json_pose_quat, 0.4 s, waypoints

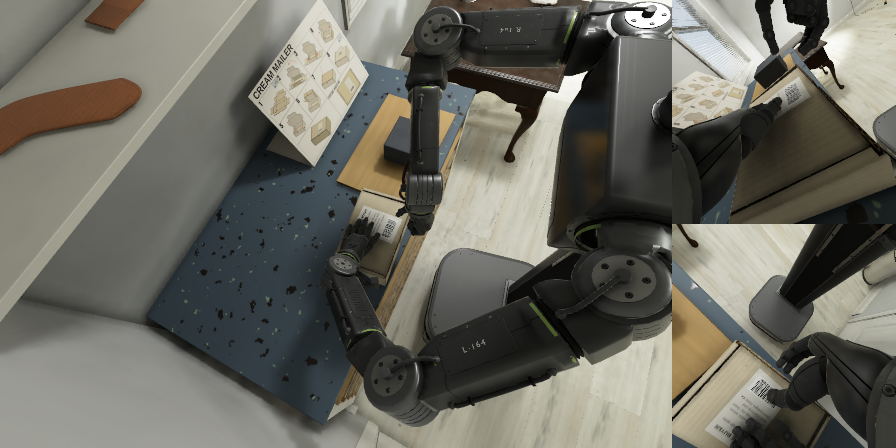R 368 17 927, 61 -5 -79, -78 7 -62, 30, tips 12 19 104, 20 61 105, 5 61 105, -9 34 55, -18 33 50. L 458 112 851, -3 -11 -99, -7 99 -11, 25, tips 46 -87 62, 22 -120 82, 4 -130 84, -15 -122 82, -33 -102 73. Base. Camera 313 391 1759, 25 -34 -91, -94 -31 -14
{"right": {"position": [0.368, 0.017, 0.927], "rotation": [0.220, -0.640, 0.696, -0.240], "gripper": 0.030, "thumb": [0.012, 0.019, 0.104], "index": [0.020, 0.061, 0.105], "middle": [0.005, 0.061, 0.105], "ring": [-0.009, 0.034, 0.055], "little": [-0.018, 0.033, 0.050]}, "left": {"position": [0.458, 0.112, 0.851], "rotation": [0.019, 0.033, -0.998, 0.057], "gripper": 0.025, "thumb": [0.046, -0.087, 0.062], "index": [0.022, -0.120, 0.082], "middle": [0.004, -0.130, 0.084], "ring": [-0.015, -0.122, 0.082], "little": [-0.033, -0.102, 0.073]}, "base": [0.000, 0.000, 0.000]}

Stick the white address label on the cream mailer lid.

{"right": {"position": [0.371, -0.087, 0.957], "rotation": [0.218, -0.638, 0.699, -0.239], "gripper": 0.040, "thumb": [0.013, 0.012, 0.104], "index": [0.020, 0.067, 0.105], "middle": [0.005, 0.067, 0.105], "ring": [-0.009, 0.034, 0.056], "little": [-0.018, 0.033, 0.049]}, "left": {"position": [0.458, 0.113, 0.845], "rotation": [0.023, 0.038, -0.998, 0.038], "gripper": 0.010, "thumb": [0.047, -0.088, 0.062], "index": [0.023, -0.120, 0.082], "middle": [0.003, -0.117, 0.097], "ring": [-0.016, -0.116, 0.088], "little": [-0.032, -0.102, 0.073]}}
